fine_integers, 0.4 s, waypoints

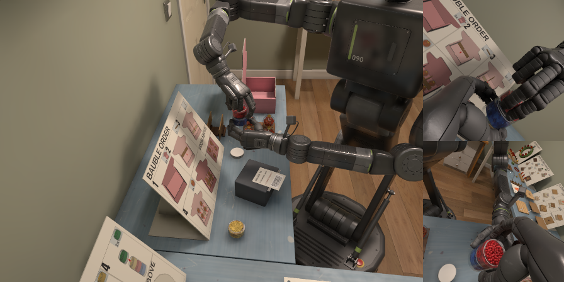R 359 -280 231, -1 -1 -100, -10 99 -1, 60, tips 15 9 124, 23 85 125, 7 84 125, -10 40 66, -22 39 59. L 364 -276 189, -38 -93 -1, -93 38 0, 46, tips 14 -14 124, 23 -74 126, 6 -74 125, -10 -38 58, -22 -42 51. Base. Camera 999 295 829, -50 -58 -64, -71 70 -7
35854,-28044,23089,1633,-31299,121,6050,1458,900,12439,2329,8476,12521,660,8423,12509,-981,3991,6610,-2156,3856,5901,36365,-27566,18908,9208,-13759,9180,4551,1405,-1381,12425,2320,-7427,12552,610,-7437,12531,-1003,-3788,5841,-2192,-4209,5088,0,0,0

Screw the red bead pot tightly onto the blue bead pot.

35898,-27934,23063,15568,-27202,78,6073,1462,843,12442,2325,8523,12518,662,8411,12510,-989,4034,6564,-2098,3864,5811,36433,-27529,18894,9288,-13728,9109,3052,1705,-4153,11822,2238,-6050,12252,578,-6033,12066,-1019,-3782,5850,-2137,-4147,5101,-4,16,-1
